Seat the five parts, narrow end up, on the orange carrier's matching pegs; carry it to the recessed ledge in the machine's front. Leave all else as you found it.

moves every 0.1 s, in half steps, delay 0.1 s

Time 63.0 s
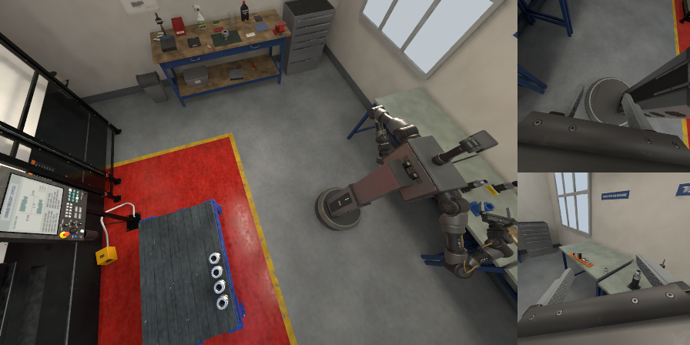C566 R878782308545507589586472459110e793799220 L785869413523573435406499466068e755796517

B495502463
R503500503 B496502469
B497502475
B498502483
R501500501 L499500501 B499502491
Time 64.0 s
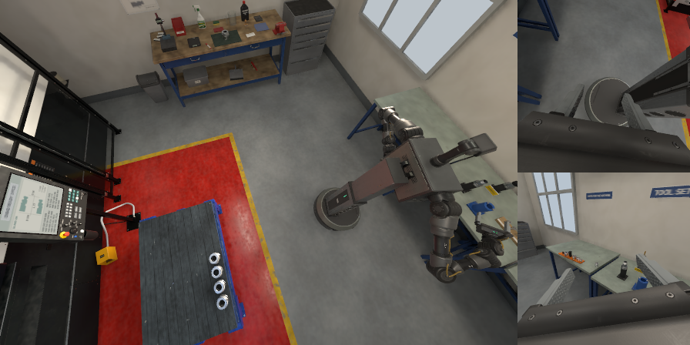C566 R866782291557507582580472447110e769799215 L789869408513573433402499480068e774795515

hold
hold
hold
L500502500 B500500500
R500508500e500508500 L500508500e500508500
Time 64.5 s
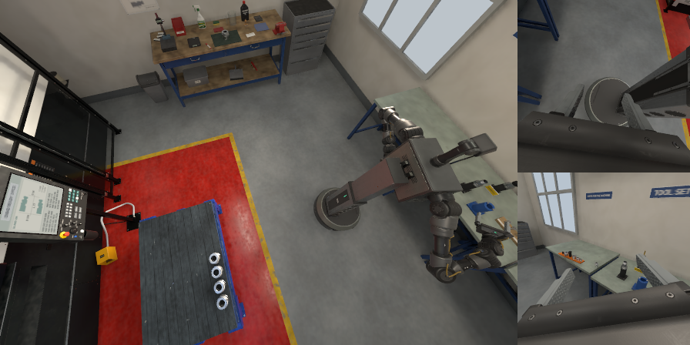C566 R865782291557507582580472446110e769799215 L789869408513573433402500480068e774795515

R500520500e500520500 L500518500e500518500
R500530500e500532500 L500530500e500530500
R500540500e500540500 L500540500e500540500
R500550500e499546501 L500550500e499546499
R500552500e497546503 L500552500e500546497
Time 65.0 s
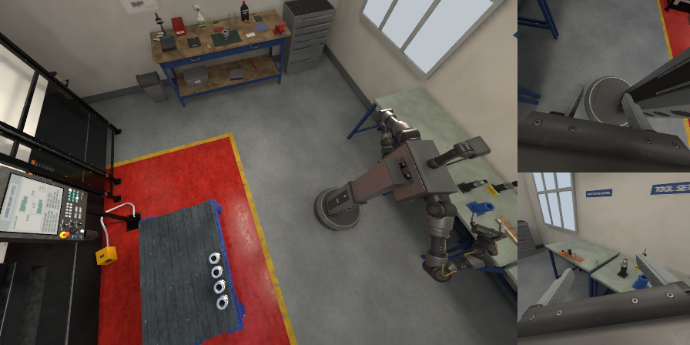C566 R865790291557507582580472446110e769806216 L789877408513573433402499480068e774802515

R500542500e499542501 L500542500e500542500
R500542500e500542500 L500540500e500540500
R500540500e500540500 L499540501e500540500
R500540500e500540500 L500540500e500540500
R499538501e501538499 L500538500e500540500
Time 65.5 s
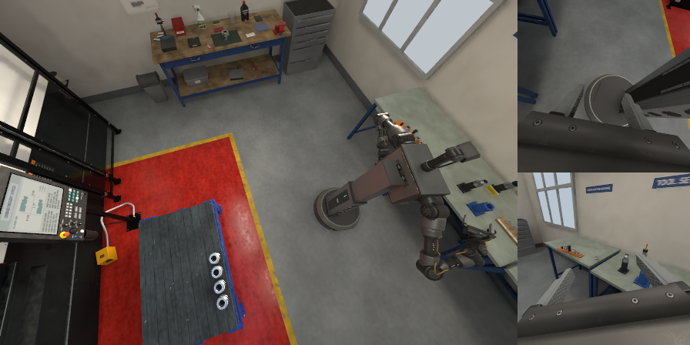C566 R866802291557507582580472446110e768818216 L789889408513573433402500480068e774813514

R499540501e500540500 L500540500e500542500
R500540500e500540500 L500540500e500540500
R500540500e500542500 L500542500e500540500
R500540500e500540500 L500540500e500540500
R500538500e500538500 L500538500e500538500
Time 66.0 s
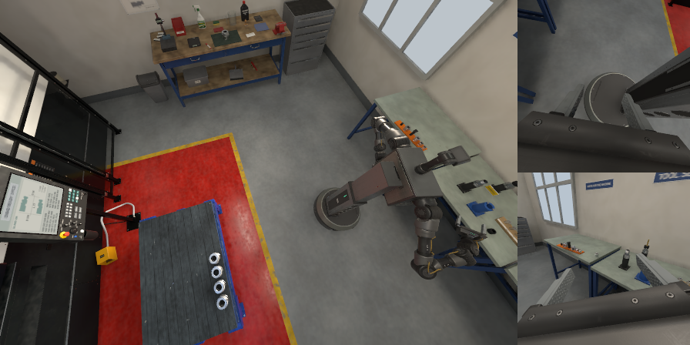C566 R865813291557507582580472446110e768829216 L789900408513573433402499480068e774825514

R500536500e501538499 L500536500e500536500
R500538500e500538500 L500538500e500538500
R500536500e500538500 L500536500e500538500
R500536500e501538499 L500536500e500538500
R500530500e503536497 L500530500e500536503
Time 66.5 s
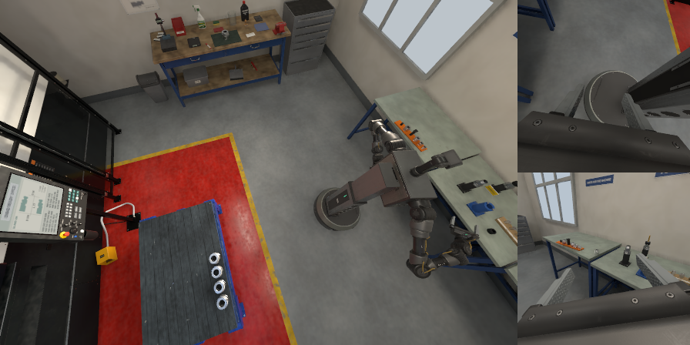C566 R865824291557507582580472446110e768839216 L789911408513573433402499480068e774835514

R500520500e503524497 L500520500e500524503
Re501510499 Le501510501
hold
hold
hold
L504500502
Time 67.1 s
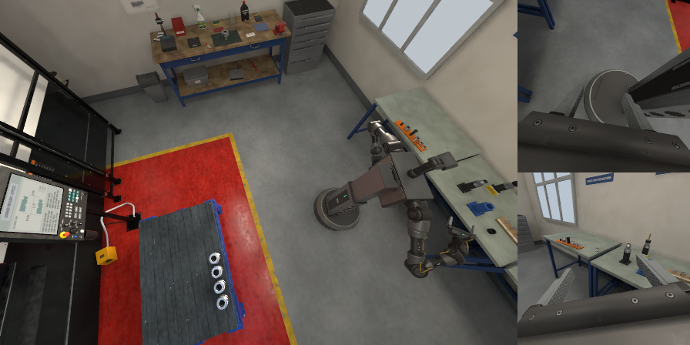C566 R865827291557507582580471446110e769844216 L789914408513573433402500480068e774840515

L524496506500496500500
L547492511499490499500
L574488517499486499500
L594484521499482499500
L606480524499478499500
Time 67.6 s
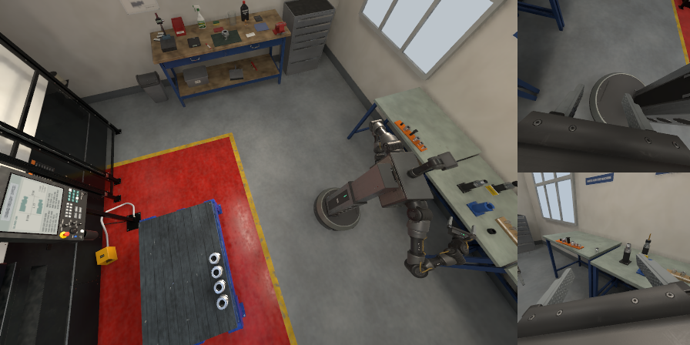C566 R865827291557507582580471446110e769844216 L801912411519572433404500472068e777838515

L608480525499478499503
L612478527499478499500
L612478527497478497500
L610480525497478497500
L610480525499478499500
